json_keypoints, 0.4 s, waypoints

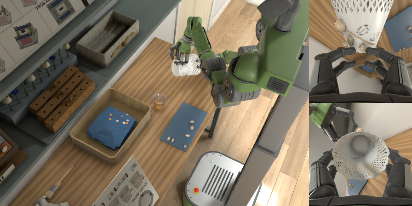R 437 -246 162, 57 81 14, 63 -32 -71, 112, tips 18 -64 147, 18 64 147, -18 64 147, -18 -62 147. L 507 -153 230, 20 27 -94, -80 60 0, 20, tips 19 18 131, 18 -18 131, -18 -18 131, -18 18 131. Base. Camera -22 1138 1606, 28 -55 -78, -87 -49 3
{"right": {"points": [368.4, -343.2, 144.9, 395.3, -224.9, 208.5, 478.2, -267.1, 114.7], "thumb": [18.4, -64.5, 147.0], "index": [18.4, 63.6, 147.0], "middle": [-18.4, 63.6, 146.9], "ring": [-18.4, -62.3, 147.1]}, "left": {"points": [482.9, -185.1, 343.0, 491.0, -141.1, 229.9, 522.9, -165.1, 229.8], "thumb": [18.8, 17.9, 131.0], "index": [18.4, -18.1, 130.6], "middle": [-18.4, -17.6, 130.7], "ring": [-18.4, 17.8, 130.8]}, "base": [0.0, 0.0, 0.000]}

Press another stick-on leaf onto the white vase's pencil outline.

{"right": {"points": [368.6, -343.3, 144.8, 400.2, -227.6, 203.5, 473.7, -264.7, 120.4], "thumb": [17.5, -37.4, 150.0], "index": [19.4, 21.6, 147.9], "middle": [-17.4, 20.6, 147.9], "ring": [-17.4, -25.3, 148.1]}, "left": {"points": [485.7, -187.7, 343.5, 493.8, -143.8, 230.4, 525.6, -167.8, 230.4], "index": [18.4, -18.0, 131.0], "middle": [-18.4, -17.8, 130.9], "ring": [-18.4, 18.1, 130.9]}, "base": [-0.1, 0.0, 0.000]}
